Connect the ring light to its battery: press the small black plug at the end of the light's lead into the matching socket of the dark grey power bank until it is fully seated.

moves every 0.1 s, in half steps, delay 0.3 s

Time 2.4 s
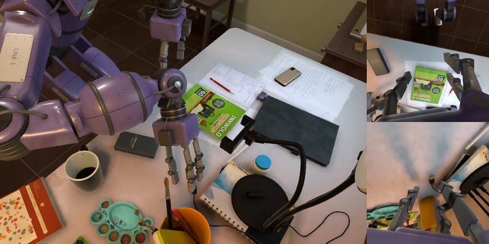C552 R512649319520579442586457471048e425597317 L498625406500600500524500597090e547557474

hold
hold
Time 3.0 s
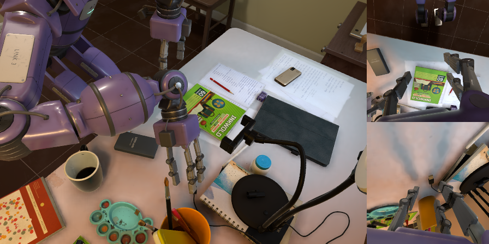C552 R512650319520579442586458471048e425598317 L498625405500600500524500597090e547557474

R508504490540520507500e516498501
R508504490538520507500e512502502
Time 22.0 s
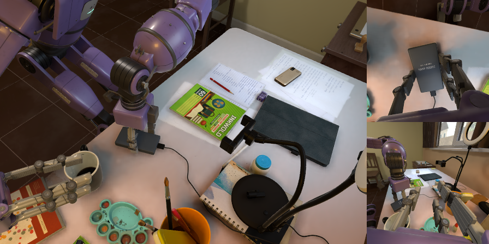C552 R459605299585520549547516413040e371622339 L478656354500600500525500597065e520577425

hold
hold
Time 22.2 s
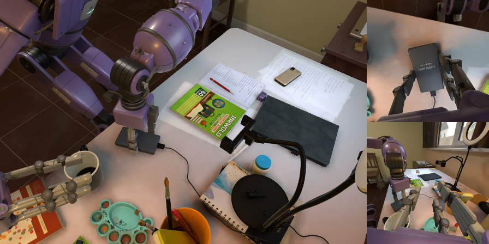C552 R459605299585520549547516413040e371622339 L478656354500600500525500597065e520577425

hold
L500494500
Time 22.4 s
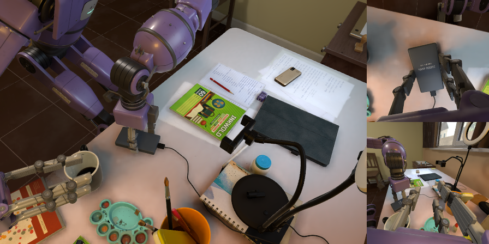C552 R459605299585520549547516413040e371622339 L478656354500600500525500597068e520577425

L500484500
L500464500
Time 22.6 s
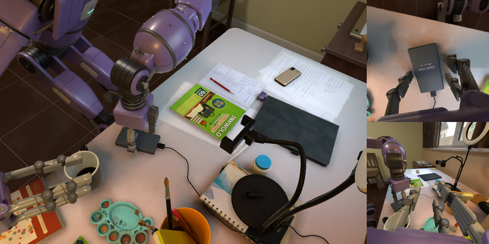C552 R459605299585520549547516413040e371622339 L478657354500600500525500597083e520577425

L500440500
L500428500
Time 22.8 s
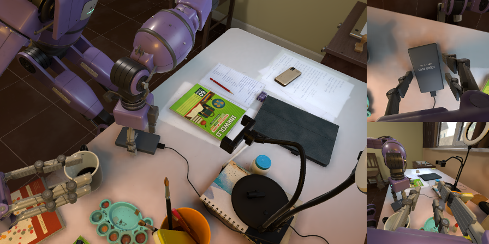C552 R459605299585520549547516413040e371622339 L478656354500600500525500597083e520577425

L498426500e500454502
L500438500
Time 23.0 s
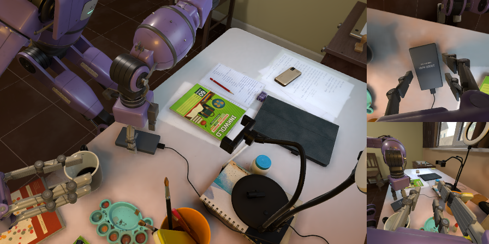C552 R459605299585520549547516413040e371622339 L478653354500600500525500597083e521575425

L500458500
L500478500
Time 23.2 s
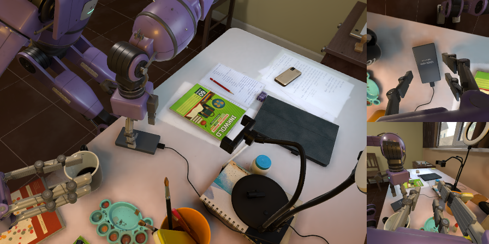C552 R459605299585520549547516413040e371622339 L478644355500600500525500597083e521571426

hold
L500500500
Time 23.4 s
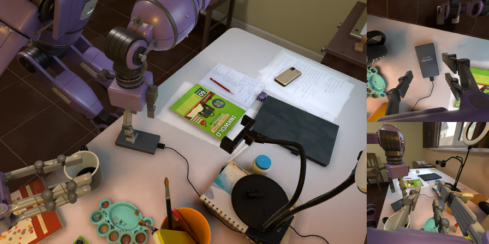C552 R459605299585520549547516413040e371621339 L478637354500600500525500597083e521566426

hold
hold
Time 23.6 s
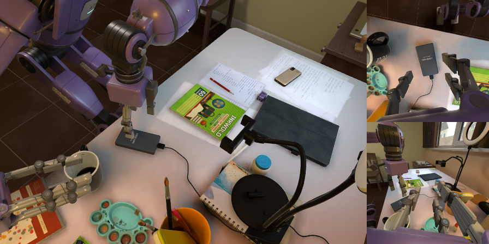C552 R459605299585520549547516413040e371622339 L478634355500600500525500597083e521565426

hold
hold
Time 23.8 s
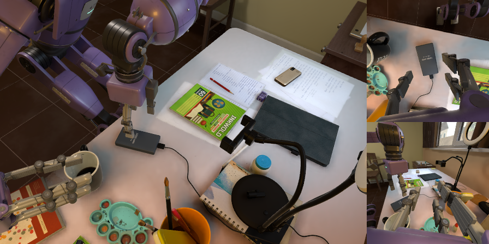C552 R459605299585520549547516413040e371622339 L478634355500600500525500597083e521564426

hold
hold
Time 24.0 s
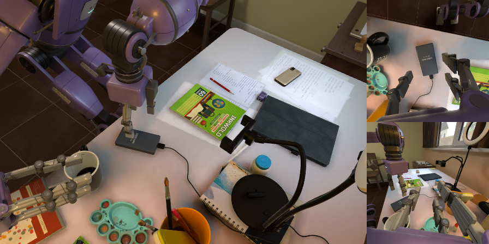C552 R459605299585520549547516413040e371622339 L478634355500600500525500597083e521565426

hold
hold
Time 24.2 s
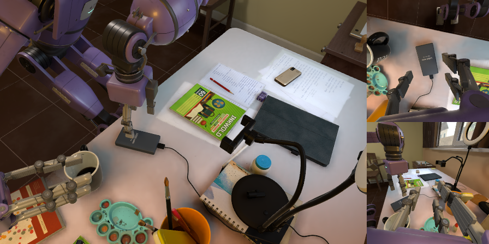C552 R459605299585520549547516413040e371621339 L478634355500600500525500597083e521565426

hold
hold
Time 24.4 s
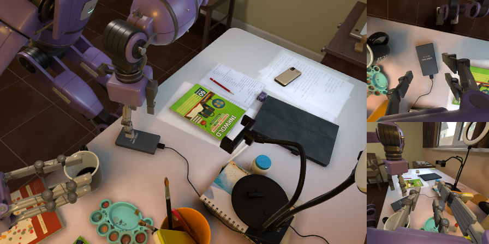C552 R459605299585520549547516413040e371621339 L478634355500600500525500597083e521565426

done
